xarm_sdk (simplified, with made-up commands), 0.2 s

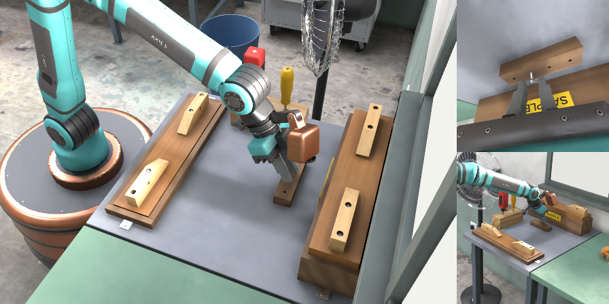R 845 9 56, 51 0 -86, -1 100 0, 20. Camera 1087 -575 800, -39 56 -73, 84 54 -3
arm.set_servo_cartesian([844.9, 9.2, 56.5, -179.8, 30.8, -179.2])
arm.set_gripper_position(155)

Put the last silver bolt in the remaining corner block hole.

arm.set_servo_cartesian([846.7, 9.0, 54.2, -179.8, 30.9, -179.2])
